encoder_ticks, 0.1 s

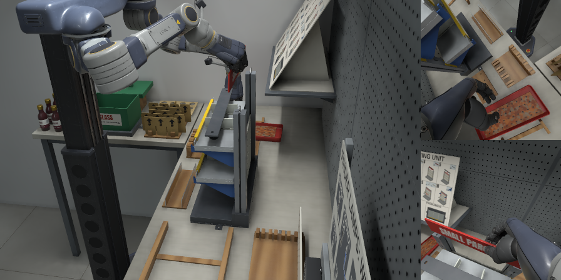R joints 52 100 -76 119 74 -60 86, 456 -51 484, 3 49 -87, 100 0 4, 0, tips 15 39 124, 23 53 125, 6 52 125, -10 43 56, -22 42 51. L joints 77 56 -94 94 57 -89 -68, 379 374 176, -3 59 -81, -3 81 59, 26, tips 15 -26 124, 23 -67 126, 6 -68 125, -10 -40 66, -22 -39 59. Torso joints 831. Base. Camera 618 -1228 912, -18 85 -50, 98 18 -4
2634,3191,1181,3404,2892,1368,3031,0,15,39,124,23,53,125,6,52,125,-10,43,56,-22,42,51,2924,2684,973,3120,2692,1039,1270,26,15,-26,124,23,-67,126,6,-68,125,-10,-40,66,-22,-39,59,831,0,0,2048

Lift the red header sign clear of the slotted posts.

2635,3191,1182,3404,2892,1368,3032,0,19,82,99,18,31,112,3,25,105,-11,43,56,-21,41,52,2921,2697,1059,3158,2765,966,1362,26,15,-26,124,23,-68,126,6,-68,126,-10,-41,66,-21,-39,58,831,0,0,2048
